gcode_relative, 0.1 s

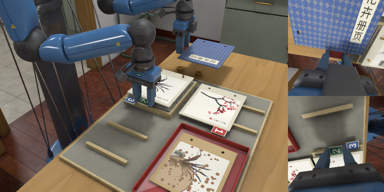R 379 -62 57, 0 0 -100, -100 -1 0, 39. L 351 264 88, 0 0 -100, 1 -100 0, 39. Base. Camera 747 -600 558, -45 66 -60, 84 54 -4

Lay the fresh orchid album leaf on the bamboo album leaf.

T1 G91 G1 X0.0 Y0.0 Z-1.9 A0.0 B0.0 C0.0 S29.5
T2 G91 G1 X0.0 Y0.0 Z0.0 A0.0 B0.0 C0.0 S29.4
